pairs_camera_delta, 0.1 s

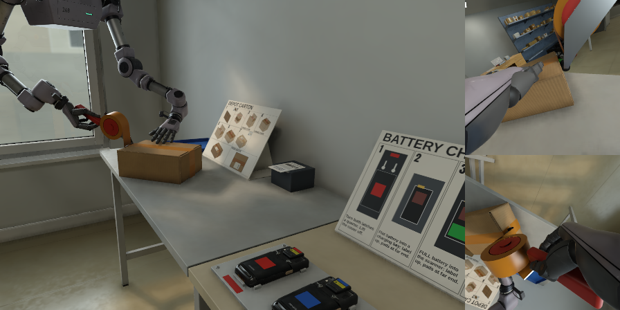R -574 -149 1406, 93 2 38, -12 96 25, 16, tips 24 30 124, 22 63 126, 5 58 124, -11 44 113, -24 25 91. L -322 -38 1494, -25 97 2, 7 0 100, 29, tips 56 -104 75, 30 -143 98, 5 -153 102, -20 -145 97, -44 -122 85. Base. Camera 434, 1 -96 -26

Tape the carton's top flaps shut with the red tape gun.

R: position x=+4 y=-3 z=-2 rotation rx=-0.5 ry=+0.5 rz=-1.7 grip=-14 thumb thumb_x=-4 thumb_y=+32 thumb_z=-14 index index_x=-2 index_y=-22 index_z=-8 middle middle_x=+0 middle_y=-5 middle_z=-2 ring ring_x=+0 ring_y=-1 ring_z=-1 little little_x=+1 little_y=-4 little_z=-5 | L: position x=-3 y=+6 z=+6 rotation rx=+3.2 ry=-0.9 rz=+1.6 grip=-1 index index_x=+0 index_y=-2 index_z=-2 middle middle_x=+0 middle_y=+1 middle_z=+2 ring ring_x=+1 ring_y=+9 ring_z=+10 little little_x=+2 little_y=+7 little_z=+7 | base forward=+0 left=+0 turn_left=+0.0
